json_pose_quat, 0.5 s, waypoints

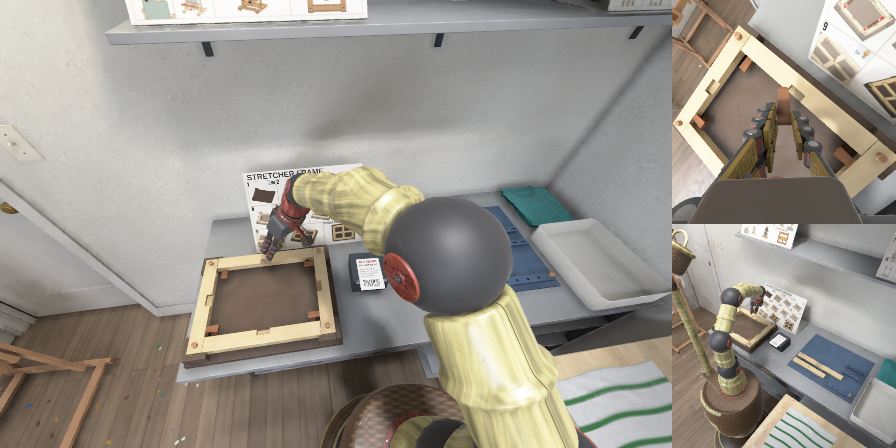R 523 388 964, 3 44 -90, 76 -59 -26, 19. Base. Camera 55 194 1612, 66 -1 -75, -1 -100 0
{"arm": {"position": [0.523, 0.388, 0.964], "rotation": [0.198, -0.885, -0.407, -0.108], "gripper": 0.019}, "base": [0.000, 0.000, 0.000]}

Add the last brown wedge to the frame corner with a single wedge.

{"arm": {"position": [0.496, 0.516, 0.910], "rotation": [0.133, -0.732, -0.656, -0.127], "gripper": 0.000}}
